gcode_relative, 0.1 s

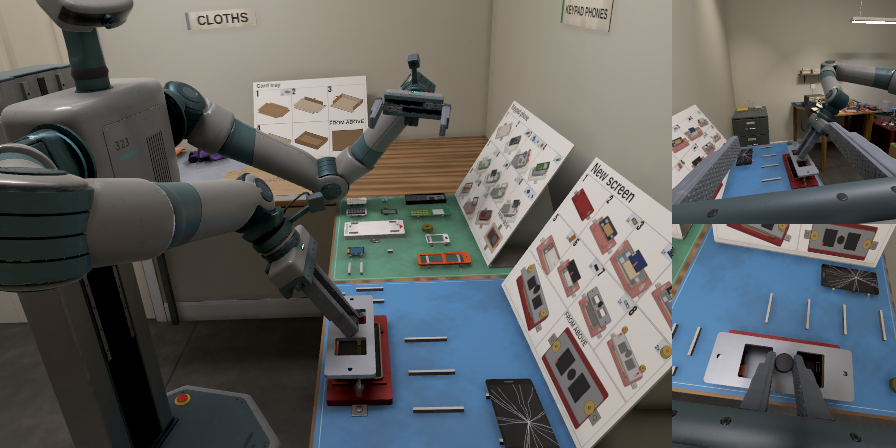R 577 -176 77, 54 12 -84, 22 -98 0, 25. L 627 173 312, 4 -100 -7, -99 -5 12, 128. Camera 770 -853 576, -26 87 -42, 96 26 -7

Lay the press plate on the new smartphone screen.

T1 G91 G1 X0.9 Y0.1 Z-1.0 A0.3 B-0.1 C-0.3 S15.3
